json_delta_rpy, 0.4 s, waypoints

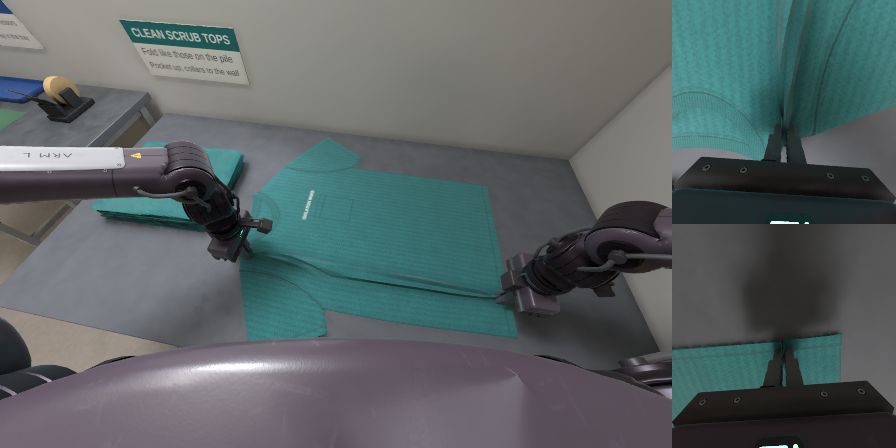R 277 -378 15, 1 0 -100, -98 18 0, 4. L 390 227 14, 1 0 -100, -98 18 -1, 6. Base. Head 0 57. Camera 122 -1 567, 54 0 -84, 0 -100 0

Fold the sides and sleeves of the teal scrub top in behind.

{"right": {"position": {"x": 5.6, "y": -2.0, "z": 18.8}, "rotation": {"roll": -0.1, "pitch": 0.2, "yaw": 0.4}, "grip": 0.00}, "left": {"position": {"x": 4.9, "y": 0.9, "z": 16.7}, "rotation": {"roll": 0.3, "pitch": 0.5, "yaw": 0.1}}, "base": {"forward": 0.0, "left": 0.2, "turn_left": 0.0}}
